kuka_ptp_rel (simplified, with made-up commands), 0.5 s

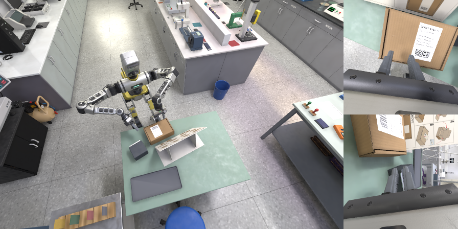R joints 117 63 -122 133 -147 43 -7, 487 -161 129, 80 34 -49, 49 10 87, 13. L joints 126 18 -118 89 -69 70 62, 505 63 154, 27 0 -96, -1 -100 -1, 35. Torso joints 267. Base. Camera 1151 -168 1241, -49 25 -83, 47 88 -1

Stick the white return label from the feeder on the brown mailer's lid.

R: PTP_REL {A1 0.12, A2 0.01, A3 0.00, A4 -0.01, A5 0.17, A6 -0.01, A7 -0.09}
L: PTP_REL {A1 4.45, A2 11.97, A3 -2.87, A4 6.84, A5 -0.59, A6 1.21, A7 -5.81}
